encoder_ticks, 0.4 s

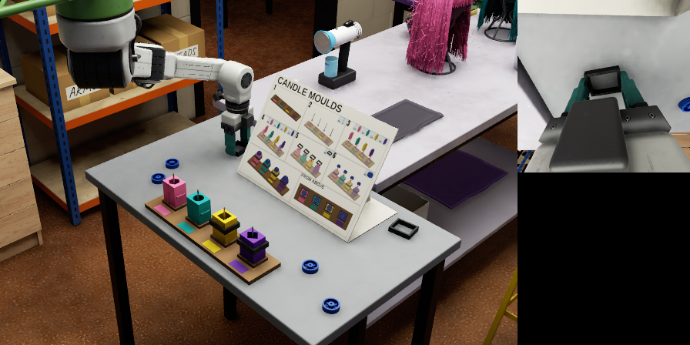R joints -50 65 96 39 -78 -68 86, 874 242 875, 0 0 -100, -98 -19 0, 58. Torso joints 593. Base. Camera -291 -1131 1944, 57 62 -54, 74 -67 0
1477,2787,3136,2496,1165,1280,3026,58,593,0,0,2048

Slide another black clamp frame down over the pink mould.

1435,2816,3161,2587,1161,1257,2955,48,592,0,0,2048
